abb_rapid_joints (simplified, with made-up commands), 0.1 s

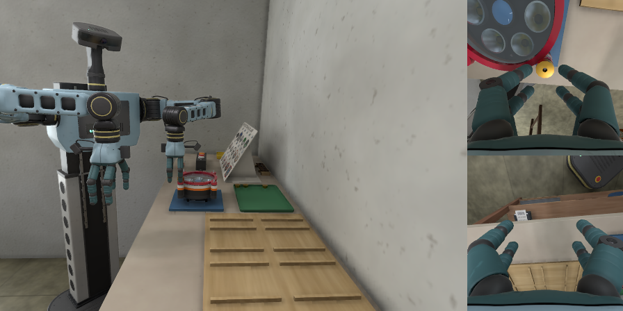R joints 103 41 -99 95 -81 88 102, 501 -164 162, 2 0 -100, -66 75 -1, 87, tips 19 -52 131, 19 52 131, -19 52 131, -19 -52 131. L joints 97 40 -96 115 -87 86 34, 412 110 124, 0 0 -100, 77 -63 0, 35, tips 19 26 131, 19 -25 131, -19 -25 131, -19 25 131. Torso joints 703. Base. Camera 1146 -446 422, -62 75 -23, 76 65 5
T_ROB_R: MoveAbsJ [103.0,40.6,-99.2,95.2,-81.0,87.6,102.4], v10, fine, tool0;
T_ROB_R: g_MoveTo 87.4;
T_ROB_R: Set_thumb [18.7,-52.0,131.1];
T_ROB_R: Set_index [18.6,51.6,131.3];
T_ROB_R: Set_middle [-18.6,51.6,131.4];
T_ROB_R: Set_ring [-18.6,-51.8,131.4];
T_ROB_L: MoveAbsJ [96.7,40.4,-96.3,114.6,-86.6,86.3,34.5], v10, fine, tool0;
T_ROB_L: g_MoveTo 34.9;
T_ROB_L: Set_thumb [18.5,25.8,130.8];
T_ROB_L: Set_index [18.6,-25.3,130.9];
T_ROB_L: Set_middle [-18.6,-25.0,131.0];
T_ROB_L: Set_ring [-18.6,25.3,130.9];
Set_torso [702.9];
Set_base [0.0,0.0,0.0];

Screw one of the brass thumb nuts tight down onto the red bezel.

T_ROB_R: MoveAbsJ [102.9,40.6,-99.2,95.2,-81.0,87.5,102.4], v10, fine, tool0;
T_ROB_R: g_MoveTo 87.7;
T_ROB_R: Set_thumb [18.7,-52.0,131.4];
T_ROB_R: Set_index [18.6,51.8,131.3];
T_ROB_R: Set_middle [-18.6,51.9,131.4];
T_ROB_R: Set_ring [-18.6,-51.9,131.6];
T_ROB_L: MoveAbsJ [97.3,38.9,-97.2,111.3,-85.7,85.3,73.7], v150, fine, tool0;
T_ROB_L: g_MoveTo 34.6;
T_ROB_L: Set_thumb [18.5,26.2,130.7];
T_ROB_L: Set_index [18.6,-25.1,130.9];
T_ROB_L: Set_middle [-18.6,-24.8,131.1];
T_ROB_L: Set_ring [-18.6,25.3,130.7];
